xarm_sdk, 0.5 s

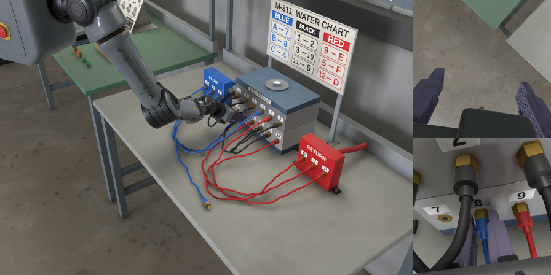R 541 -476 847, 73 -42 -54, -50 -87 0, 18. L 535 396 1439, 0 0 -100, 0 -100 0, 94. Base. Camera -764 -975 1771, 72 36 -59, 44 -90 -1
right.set_servo_cartesian([541.2, -475.9, 847.4, 179.9, -57.0, -29.8])
right.set_gripper_position(163)
left.set_servo_cartesian([534.7, 395.7, 1439.2, 180.0, 0.0, 0.0])
left.set_gripper_position(850)
base.move(0.0, 0.0, 0.0)

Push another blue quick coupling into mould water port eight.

right.set_servo_cartesian([537.3, -473.2, 847.8, 180.9, -56.2, -30.7])
right.set_gripper_position(263)
left.set_servo_cartesian([534.6, 396.0, 1439.3, 180.0, 0.0, 0.0])
